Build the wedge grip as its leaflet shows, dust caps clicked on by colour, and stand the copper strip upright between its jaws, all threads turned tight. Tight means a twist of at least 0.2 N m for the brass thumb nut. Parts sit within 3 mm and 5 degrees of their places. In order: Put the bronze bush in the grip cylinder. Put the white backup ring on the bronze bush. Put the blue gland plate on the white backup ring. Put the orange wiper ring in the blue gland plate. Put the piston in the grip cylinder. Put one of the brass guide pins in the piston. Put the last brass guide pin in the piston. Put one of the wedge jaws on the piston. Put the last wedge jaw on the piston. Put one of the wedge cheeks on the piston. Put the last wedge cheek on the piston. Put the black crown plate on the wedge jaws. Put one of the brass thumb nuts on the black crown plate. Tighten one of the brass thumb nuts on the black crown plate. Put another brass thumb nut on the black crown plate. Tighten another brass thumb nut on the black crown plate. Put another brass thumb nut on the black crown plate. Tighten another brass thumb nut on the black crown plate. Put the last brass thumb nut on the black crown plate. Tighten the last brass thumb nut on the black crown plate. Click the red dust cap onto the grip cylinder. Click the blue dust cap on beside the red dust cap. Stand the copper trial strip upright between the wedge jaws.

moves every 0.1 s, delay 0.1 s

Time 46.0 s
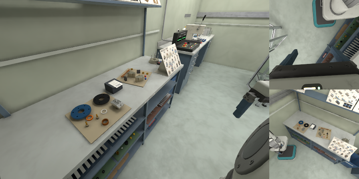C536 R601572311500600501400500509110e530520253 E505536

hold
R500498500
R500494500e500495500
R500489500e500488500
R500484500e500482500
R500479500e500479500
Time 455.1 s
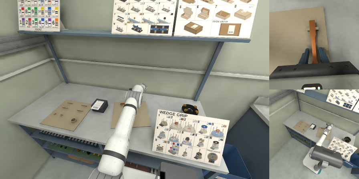C536 R488689452450587497494500600032e497603370 E423536

hold
hold
hold
hold
hold
hold
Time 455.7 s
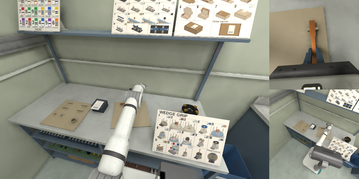C536 R488689452450587497494500600012e497603370 E423536

hold
R500496500
R500488500
R502473499
R506456496
R517449490500501496500
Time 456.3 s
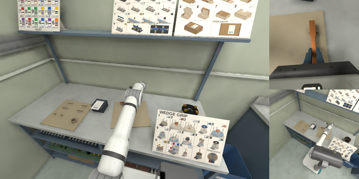C536 R489682451450587497494500600012e497599369 E423536

R532454481499502488500
R544461474498502482500
R551465471498502480500
R554467469498502480500
R554467468498503480500
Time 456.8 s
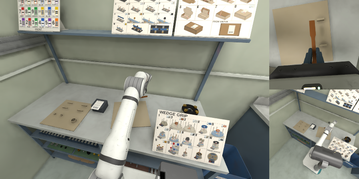C536 R511658438476597497498503600012e499569357 E423536

R554467468498503479500
R555466468498503479500
R557467469497503479500
R560470471497503479500
R562473474498503478500
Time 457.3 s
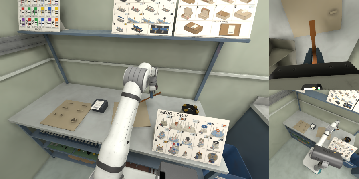C536 R540642422512599494505506600012e501553344 E423536

R565476477498503477500
R568480481498503476500
R570484485498503475500
R571487489498503475500
R572489491498503475500
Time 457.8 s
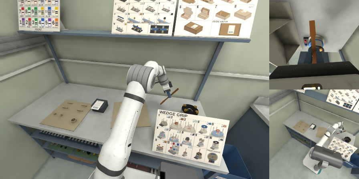C536 R572632412548587489513505599012e505551340 E423536

R573491492498503475500
R572492493498503475500
R565493493498503476500
R554495495498503478500
R540503497499502483500
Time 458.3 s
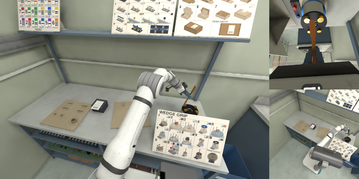C536 R608628408578560483520502598012e515560344 E423536

R525514498
R513520498500500497500
R505520500
R501515501
hold
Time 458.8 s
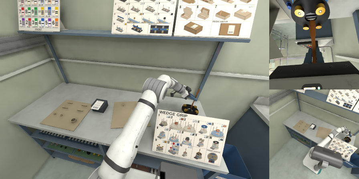C536 R617636407584550481522500598012e521570347 E423536

hold
R500500499
hold
R499501499500500500509
R497502498
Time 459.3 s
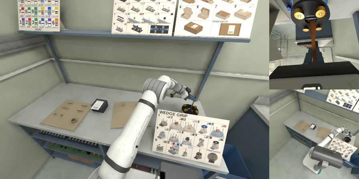C536 R617636407584551481522500598012e521570347 E423536

R497504499500500501500
R498505499
R500506500
R500506500
R500506500
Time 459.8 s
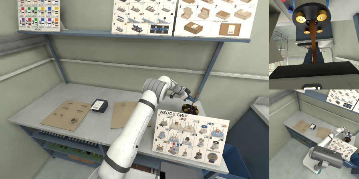C536 R617639407584551481522500598013e521571347 E423536

R499506500
R499505500
hold
R500500500
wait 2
R500505500
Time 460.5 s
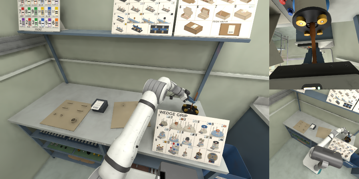C536 R617641407584551481522500598013e522571348 E423536

R500511500
R500515500
R499514500
R499511500
R499507500
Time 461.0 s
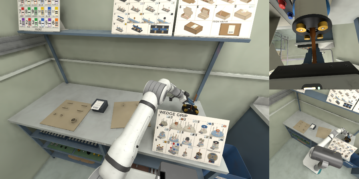C536 R617647407584551481522500598013e522574349 E423536

hold
R500503500
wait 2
R500501499500500501509
hold
R500500500
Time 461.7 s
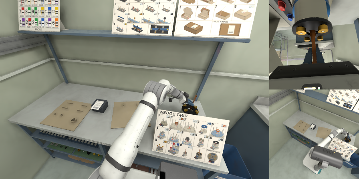C536 R617648407584551481522500598013e523575349 E423536

R500501500500500500518
hold
hold
hold
hold
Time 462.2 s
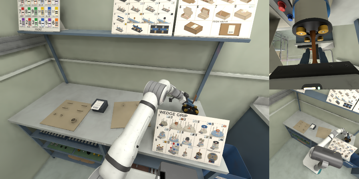C536 R617648407584551481522500598031e523575349 E423536

hold
hold
hold
R494496501
R487492503
R478486505
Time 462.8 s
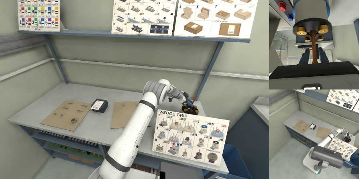C536 R615647407584551481522500598031e522574349 E423536

R471481506
R469477507
R470474507
R475469506
R480465504
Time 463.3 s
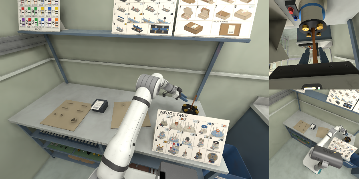C536 R601636410584551482522500598031e514565348 E423536

R487470503
R492481502
R497491501
hold
hold
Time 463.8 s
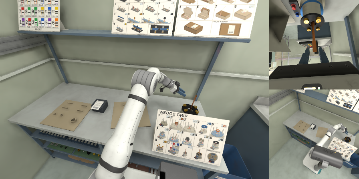C536 R596625411584551481522500598031e509559346 E423536

hold
hold
hold
hold
hold
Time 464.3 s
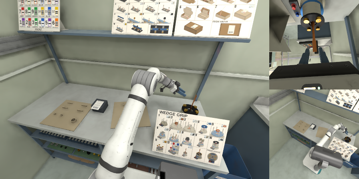C536 R596625411584551481522500598031e509559346 E423536

hold
hold
hold
hold
hold
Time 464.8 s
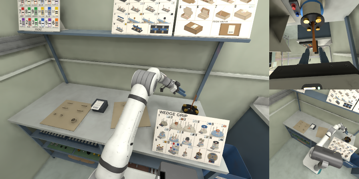C536 R596625411584551481522500598031e509559346 E423536

done
